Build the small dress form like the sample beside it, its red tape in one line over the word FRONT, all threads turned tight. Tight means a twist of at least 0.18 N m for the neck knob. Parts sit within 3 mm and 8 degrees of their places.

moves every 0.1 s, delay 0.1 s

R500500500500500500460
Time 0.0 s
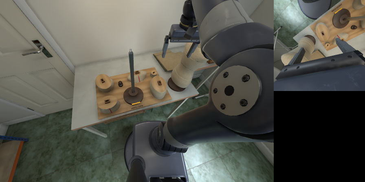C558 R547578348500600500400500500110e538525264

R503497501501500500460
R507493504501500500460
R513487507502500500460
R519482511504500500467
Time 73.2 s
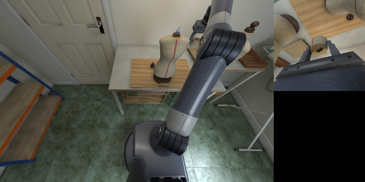C558 R597590407504598522401501514056e561546317

R479449484500511501500
R476451481500512500500
R472456478500512500500
R467461476500512500500
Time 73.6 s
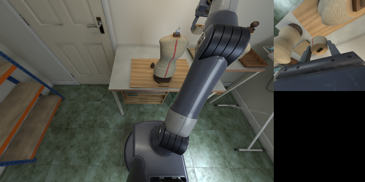C558 R588571400506598521404500529056e557542313

R465469476500512500500
R468480478499510500500
R474489482499508501500
R479494486500506501500
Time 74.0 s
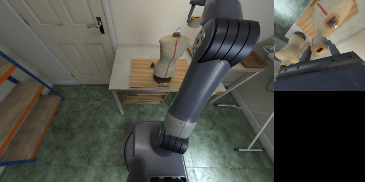C558 R574559391510598519410500544056e549535305

R485498490500504500500
R491499494500503500500
R496499497
R498500498
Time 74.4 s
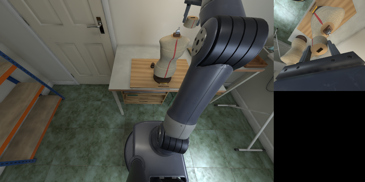C558 R568558387511598519413500550056e545532299

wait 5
R501500499
hold
hold
hold
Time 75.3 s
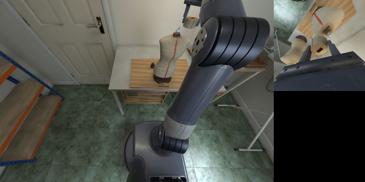C558 R568559387511598519413500550056e545532299

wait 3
R496499500
R491499502
R485499503
R481500504501501500500
R481501504
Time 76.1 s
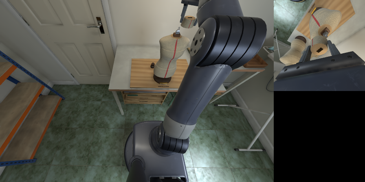C558 R563559388511598519413500550056e543532299

R483503504
R490507502
R497510500
R500509499
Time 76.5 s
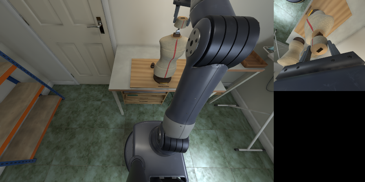C558 R557561390511597519414500551056e542532299

R500506499
hold
hold
hold
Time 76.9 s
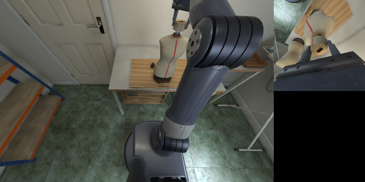C558 R557564390511597520414500551056e541531298

R501501499
R501503499501500499500
R501504498
R500505498
R501505499
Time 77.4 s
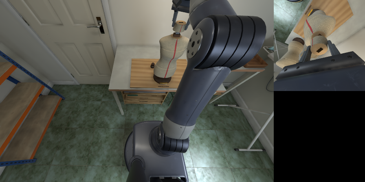C558 R557565390512597520414500551056e541531296

R501505500
R500505500
R500505499
R500504499
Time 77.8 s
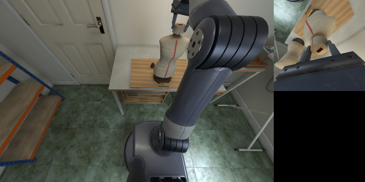C558 R557568390512597520414500551056e541531296

R501505499
R500505499
R500504499
R500505499
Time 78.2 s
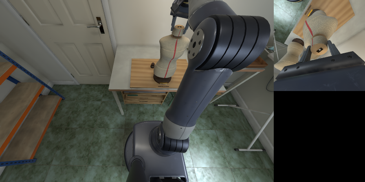C558 R557570390512597520414500551056e541530295

R501505499
R501505499
R501505499
R500503500
